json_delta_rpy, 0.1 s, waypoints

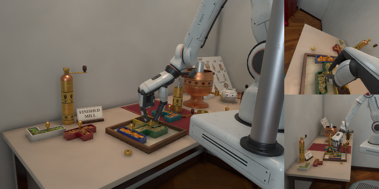R 410 209 82, 2 1 -100, 20 98 2, 6, tips 21 46 177, 23 83 178, 9 64 89, -14 61 80, -31 57 75. Camera -393 597 407, 89 -38 -25, -38 -92 4

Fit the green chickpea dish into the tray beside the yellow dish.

{"arm": {"position": {"x": 4.5, "y": 16.3, "z": 29.8}, "grip": 0.13, "thumb": {"thumb_x": 0.0, "thumb_y": -9.5, "thumb_z": 0.0}, "index": {"index_x": -1.5, "index_y": 12.1, "index_z": 0.0}, "middle": {"middle_x": 0.0, "middle_y": -2.0, "middle_z": 4.5}, "ring": {"ring_x": 0.0, "ring_y": -2.0, "ring_z": 5.0}, "little": {"little_x": 1.5, "little_y": -2.5, "little_z": 3.5}}}
